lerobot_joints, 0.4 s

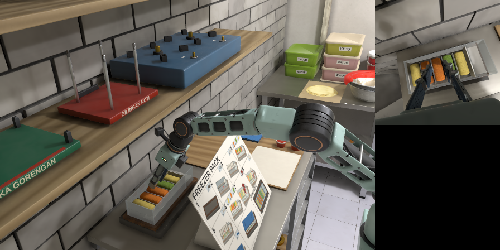R joints -37 45 -43 73 33 44 -6, 742 127 133, 49 -1 -87, -1 -100 1, 35. Torso joints 340. Base. Camera 168 881 825, 45 -77 -46, -87 -48 -5
{"j1.pos": -37.3, "j2.pos": 45.4, "j3.pos": -43.2, "j4.pos": 72.6, "j5.pos": 33.5, "j6.pos": 44.4, "j7.pos": -6.5, "grip.pos": 25, "t1.pos": 339.7, "forward.pos": 0.0, "left.pos": 0.0, "turn_left.pos": 0.0}

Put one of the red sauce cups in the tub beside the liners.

{"j1.pos": -36.4, "j2.pos": 43.7, "j3.pos": -49.6, "j4.pos": 76.0, "j5.pos": 34.2, "j6.pos": 46.8, "j7.pos": -0.5, "grip.pos": 40, "t1.pos": 339.6, "forward.pos": 0.0, "left.pos": 0.0, "turn_left.pos": 0.0}
